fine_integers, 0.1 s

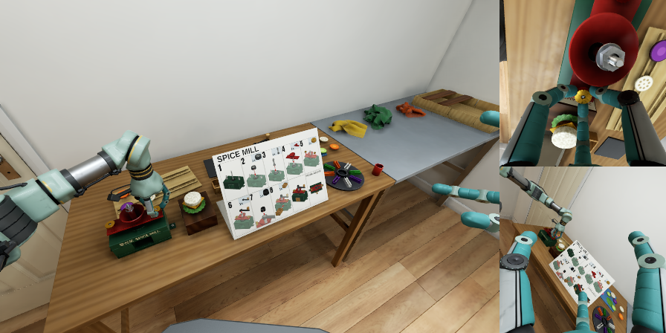R 361 -290 462, 44 90 -7, 90 -43 9, 142, tips 0 -82 147, 71 41 147, -71 41 147. L 539 348 118, -2 3 -100, 20 98 2, 23, tips 0 20 147, 16 -9 147, -18 -10 147. Base. Camera 111 6 667, 77 6 -63, 7 -100 0
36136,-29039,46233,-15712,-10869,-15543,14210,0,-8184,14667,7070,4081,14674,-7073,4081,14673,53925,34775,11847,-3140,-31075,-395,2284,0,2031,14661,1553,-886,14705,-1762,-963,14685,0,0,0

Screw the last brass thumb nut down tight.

36142,-29046,46229,-15708,-10873,-15550,14210,0,-8180,14669,7068,4079,14675,-7068,4079,14675,53959,34763,11810,-3952,-30977,-404,440,0,-869,12961,-1747,1014,12005,1538,937,12085,3,-4,0
